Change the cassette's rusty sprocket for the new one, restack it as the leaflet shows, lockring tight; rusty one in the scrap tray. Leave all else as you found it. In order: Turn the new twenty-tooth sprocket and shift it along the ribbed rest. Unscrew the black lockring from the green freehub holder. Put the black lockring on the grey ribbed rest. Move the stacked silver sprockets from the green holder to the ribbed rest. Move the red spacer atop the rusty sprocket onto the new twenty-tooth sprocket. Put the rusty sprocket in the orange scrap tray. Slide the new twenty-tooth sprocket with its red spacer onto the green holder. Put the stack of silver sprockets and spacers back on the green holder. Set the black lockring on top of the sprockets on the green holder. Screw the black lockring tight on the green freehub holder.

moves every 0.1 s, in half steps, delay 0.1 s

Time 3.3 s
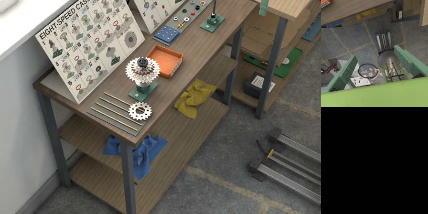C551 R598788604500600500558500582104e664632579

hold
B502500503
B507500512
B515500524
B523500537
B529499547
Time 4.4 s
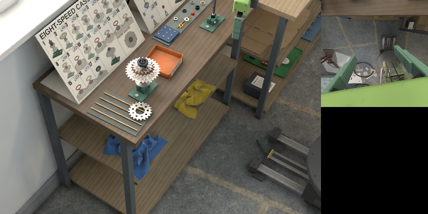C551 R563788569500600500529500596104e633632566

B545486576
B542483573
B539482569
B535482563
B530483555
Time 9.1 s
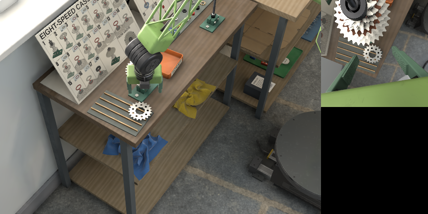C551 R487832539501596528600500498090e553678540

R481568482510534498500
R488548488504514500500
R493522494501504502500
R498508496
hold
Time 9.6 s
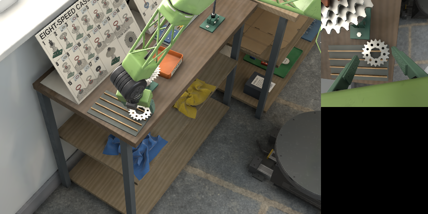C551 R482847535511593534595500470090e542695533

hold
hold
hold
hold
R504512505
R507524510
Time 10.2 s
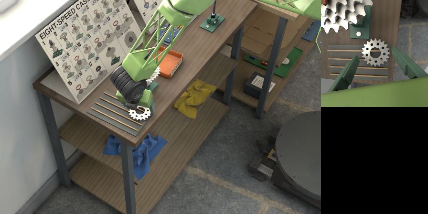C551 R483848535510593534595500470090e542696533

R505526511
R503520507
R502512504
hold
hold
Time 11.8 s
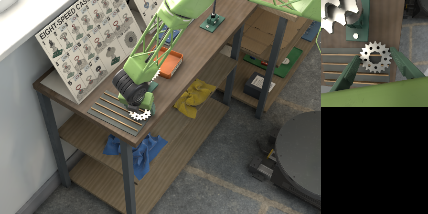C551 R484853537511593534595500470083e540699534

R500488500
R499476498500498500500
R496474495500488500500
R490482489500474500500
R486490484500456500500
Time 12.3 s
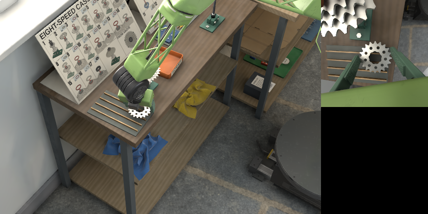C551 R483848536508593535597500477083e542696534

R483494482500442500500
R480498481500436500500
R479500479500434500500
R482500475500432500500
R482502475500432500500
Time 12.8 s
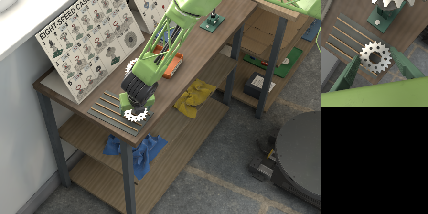C551 R478848531488593534594499534083e545692530

R482506475500434500500
R483510477498440501500
R487514482498462501500
R493518490500484500500
R497520495500494500500
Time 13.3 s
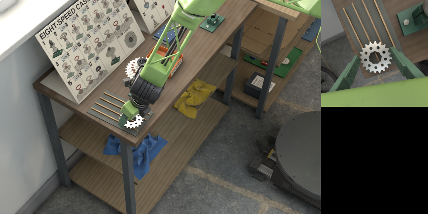C551 R474850525474593524566500575083e546691529

R500516500
hold
hold
hold
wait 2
R500502500500500500510
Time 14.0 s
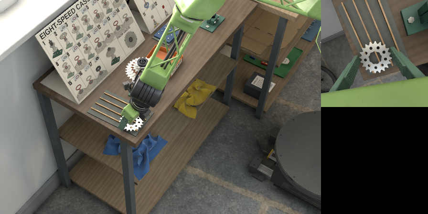C551 R474853525473593523565500576083e545693528

R500502500500500500507
hold
hold
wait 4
R500476500
R501452502500504500500
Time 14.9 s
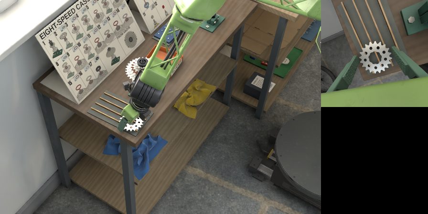C551 R474853525473593523565500576090e545694528

R506434513497518499500
R510434526496532495490
R512436536492548493500
R516444539488560492486
R517452541488564492500
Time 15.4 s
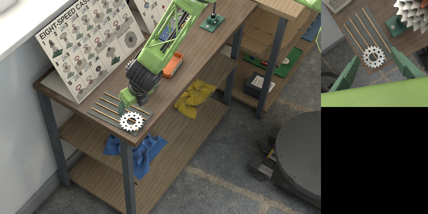C551 R476835531484595525585500553078e552681536

R517454541486566493494
R517456541485566496500
R516456543486564498494
R514460544487564500500
R512462545486564502494
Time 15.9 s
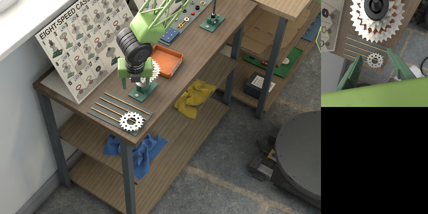C551 R480823542501599516600501493063e555673550

R514464549486564502500
R515466551486564504494
R513472556487560506500
R512480559490554507500
R509502549494538505500
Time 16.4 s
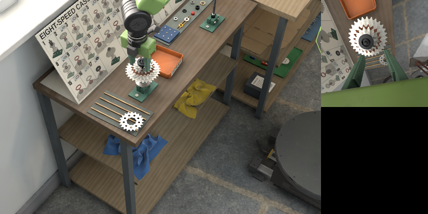C551 R484814555502600503581500442051e560666562

R506524532497520503500
R503534516
R503532505500502500500
R500522500
R499508498500500500478
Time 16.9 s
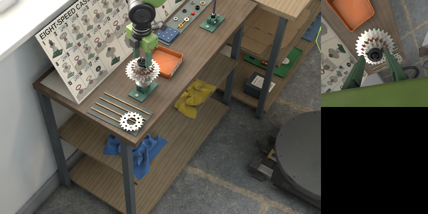C551 R485819563500600500569500427051e558666568

hold
R500500500
hold
R498500501
hold
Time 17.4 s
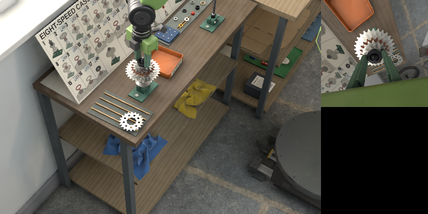C551 R485821563500600500568500427038e558667568

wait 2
R500500500500464500500
R501498497500430500500
R501498497500420500500
R502498499500418500500
R502498499500418500500
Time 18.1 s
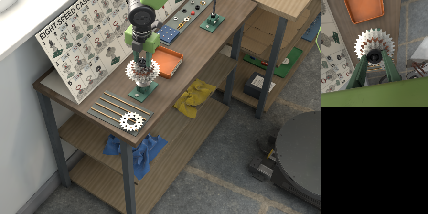C551 R485821563500600500595500467038e558667568

R502498499500420500500
R501498497500420500500
R501498497500420500500
R501498497500420500500
R502498499500418500500
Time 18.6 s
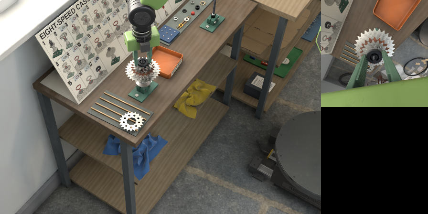C551 R485821563500600500591500542038e558667567

R504498498500418500500
R503498497499420498500
R503498497499420498500
R504498498500420500500
R502498499500420500500
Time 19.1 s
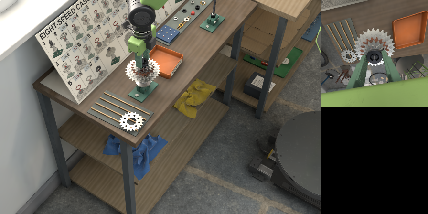C551 R485820563500600500535500594038e558667567

R504498498499420498500
R504498498499420498500
R504498498500418500500
R504498498502418499500
R504498498501420497500
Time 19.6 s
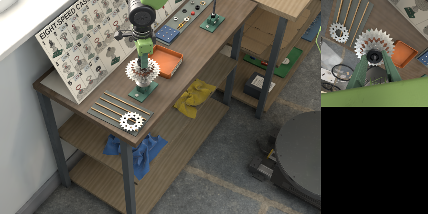C551 R485820562499600500467500594038e558667567

R504498498499420498500
R502498499500420500500
R502498499500420500500
R502498499500420500500
R502498499500420500500
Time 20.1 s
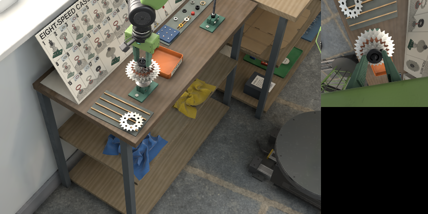C551 R485820562500600500408500538038e558667567

R502498499500420500500
R502498499500420500500
R502498499502418499500
R502498499502418499500
R502498499500420500500
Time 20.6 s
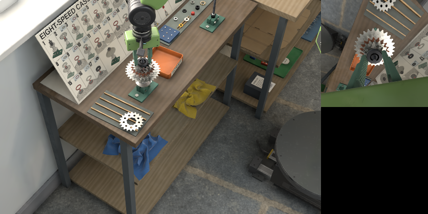C551 R485820562500600500405500470038e558667567

R502498499499420498500
R502498499499420498500
R502498499500420500500
R502498499500430500510
R502498499500460500507
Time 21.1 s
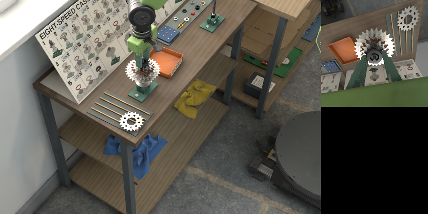C551 R485820562500600500452500412038e558667567

hold
hold
R500502500500510500500
R500500500500540500500
R500500500500568500500
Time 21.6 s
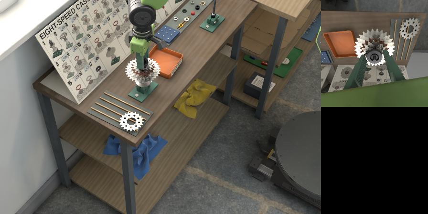C551 R486820562500600500465500406045e558667567

R500500500500580500500
R500500500500580500500
R500500500500580500500
R500500500500580500500
R500502500500578500500
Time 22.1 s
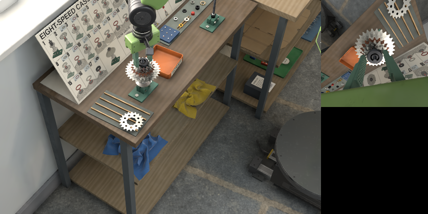C551 R486820562500600500412500452045e558667567

R500500500500578500500
R500500500500580500500
R500500500500580500500
R500500500500580500500
R500500500500580500500
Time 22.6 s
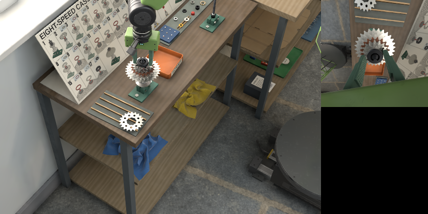C551 R486820562500600500406500534045e558667567

R500500500500578500500
R500500500500578500500
R500500500498580501500
R500500500498580501500
R500500500500580500500
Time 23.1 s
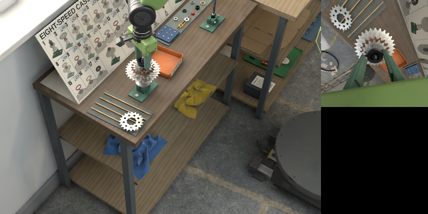C551 R486820562500600500449500586045e558667567

R499500498500580500500
R499500498500578500500
R500500500500578500500
R500500500500580500500
R500500500500580500500
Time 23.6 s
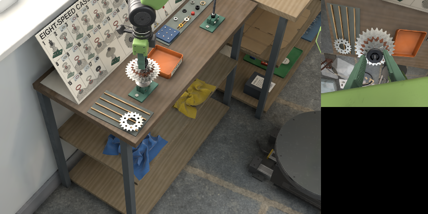C551 R486820562500600500523500597045e558667567

R500500500500580500500
R500502500500580500500
R500500500500578500500
R500500500500578500500
R500500500500580500500
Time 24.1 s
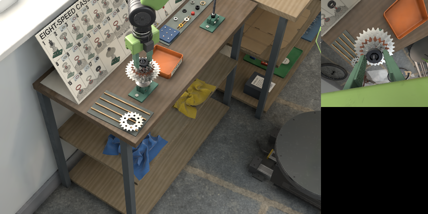C551 R486821562500600500584500554045e558667567

R500500500500580500500
R500500500500580500500
R500500500500578500500
R500500500500578500500
R500500500500580500500
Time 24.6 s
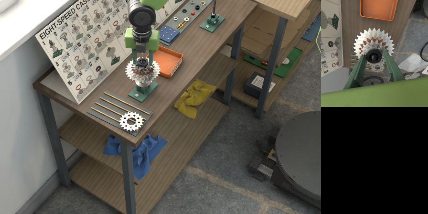C551 R486821562500600500596500474045e558667567

R500500500500580500500
R500502500500564500484
R500500500500532500500
hold
hold
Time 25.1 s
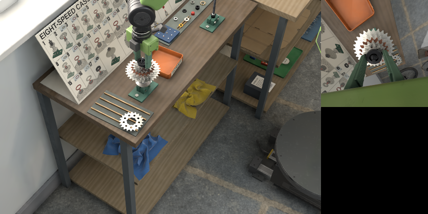C551 R485821562500600500570500428039e557667567

hold
hold
hold
hold
R502500499500466500500
R502500499500432500500
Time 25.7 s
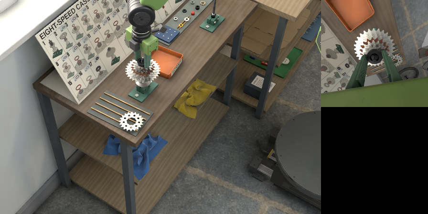C551 R485821562500600500572500431039e558667567

R502500499500418500500
R504500498500418500500
R504500498500418500500
R502500499500418500500
R502500499500418500500
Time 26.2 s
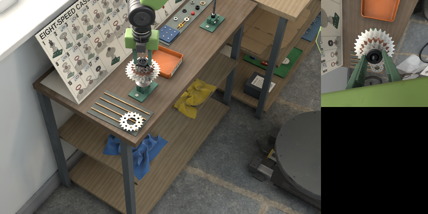C551 R485821562500600500600500499039e558667567

R502500499500418500500
R502500499500418500500
R502500499500418500500
R502500499500418500500
R502500499500418500500
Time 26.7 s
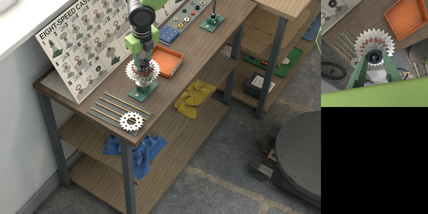C551 R485821562500600500573500568039e558667567

R502500499500418500500
R502500499500418500500
R502500499499418498500
R502500499499418498500
R502500499500418500500
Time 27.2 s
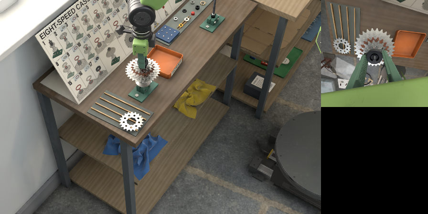C551 R485821562500600500497500600039e558667567

R502500499500418500500
R502500499500418500500
R502500499500420500500
R502500499500420500500
R502500499500418500500
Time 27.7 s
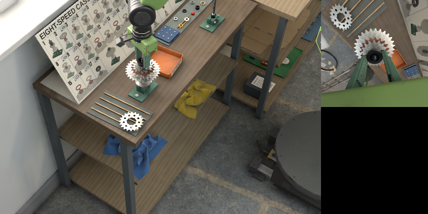C551 R485821563500600500429500570039e558667567

R502500499500418500500
R502500499500420500500
R504500498500420500500
R504500498500418500500
R504500498500418500500
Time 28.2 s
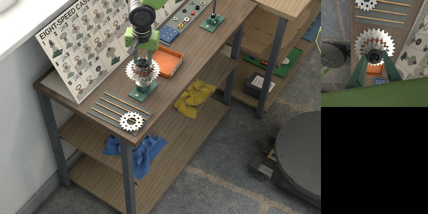C551 R485821563500600500400500501039e558667568

R502500499502420499500
R502500499500420500500
R504500498500418500500
R504500498500418500500
R504500498499420498500
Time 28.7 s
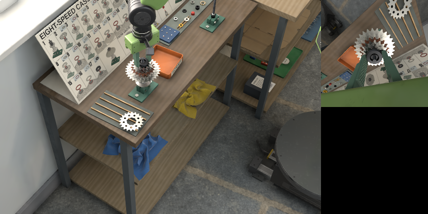C551 R485821563499600500423500437039e558667567

R504500498499420498500
R504500498500428500510
R504500498500460500506
R502500499499488498500
R500500500
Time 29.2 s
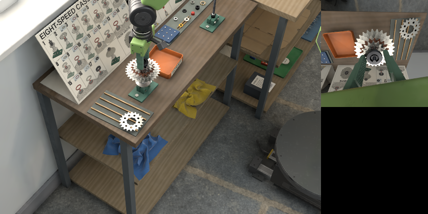C551 R486821562500600500468500405045e558667567

R500500500500510500500
R500500500500540500500
R500500500500568500500
R500500500500578500500
R500500500500580500500
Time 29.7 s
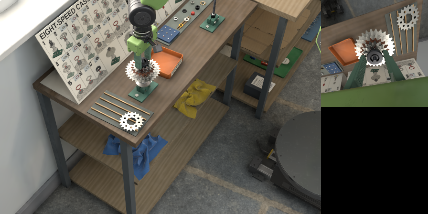C551 R486821562500600500436500423045e558667567

R500500500500580500500
R500500500500578500500
R500500500500578500500
R500500500500580500500
R500500500500580500500
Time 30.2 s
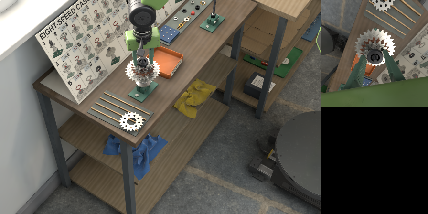C551 R486821562500600500400500496045e558667567

R500500500500580500500
R500500500500580500500
R500500500500578500500
R500500500500578500500
R500500500499580498500
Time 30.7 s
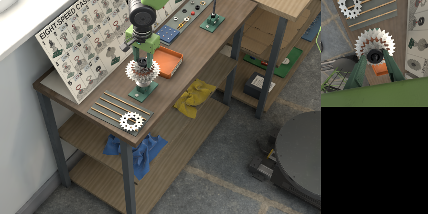C551 R486821562500600500425500566045e558667567

R500500500499580498500
R500500500500580500500
R499500498500580500500
R500500500500578500500
R500500500500578500500
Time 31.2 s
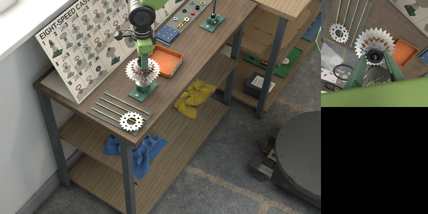C551 R486821562500600500492500600045e558667567

R500500500500580500500
R500500500500580500500
R500500500500580500500
R500500500500580500500
R500500500500578500500
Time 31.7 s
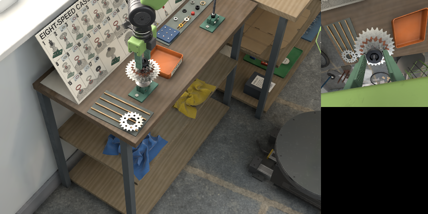C551 R486821562500600500558500581045e558667567

R500500500500578500500
R500500500500580500500
R500500500500580500500
R500500500500580500500
R500500500500578500500
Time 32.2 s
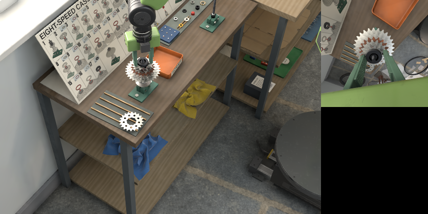C551 R486821562500600500599500511045e558667567

R500500500500578500500
R500500500500580500500
R500500500500580500500
R500500500500580500500
R500500500500564500484
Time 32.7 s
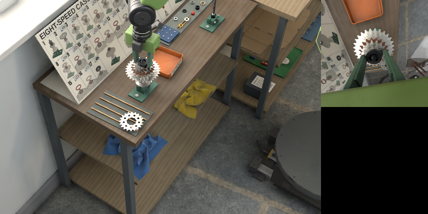C551 R486821562500600500579500439045e558667567

R500500500500532500500
hold
hold
R502500499
hold
